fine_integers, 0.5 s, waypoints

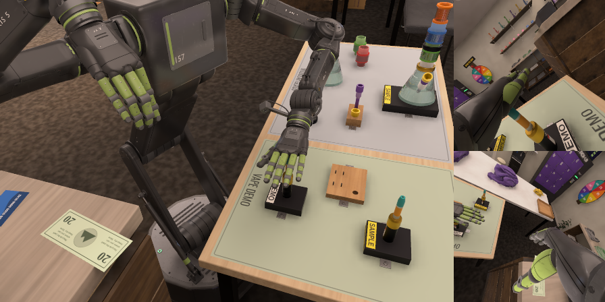R 341 -338 428, 0 0 -100, 100 0 0, 96, tips 15 -12 123, 21 106 124, 4 106 125, -13 107 122, -28 104 102. L 455 -60 114, 18 -43 -88, -33 82 -47, 30, tips 55 -104 74, 27 -144 97, 4 -153 102, -18 -145 97, -40 -123 85. Base. Camera 838 -587 738, -57 53 -63, 72 69 -7
34057,-33804,42798,-22192,-22191,8,9600,1494,-1202,12307,2111,10564,12424,395,10633,12533,-1255,10668,12163,-2814,10436,10223,45524,-6012,11355,-5718,29004,-7231,2971,5534,-10378,7428,2651,-14355,9701,416,-15343,10186,-1770,-14458,9745,-4031,-12333,8458,0,0,0

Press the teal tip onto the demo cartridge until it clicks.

34049,-33815,42787,-22191,-22187,2,9600,1492,-1200,12307,2112,10562,12425,393,10631,12533,-1256,10666,12164,-2815,10434,10224,44697,-3863,17829,-5712,28994,-7268,2969,5536,-10373,7434,2653,-14296,9673,408,-15353,10175,-1763,-14468,9734,-4032,-12304,8400,1,11,1
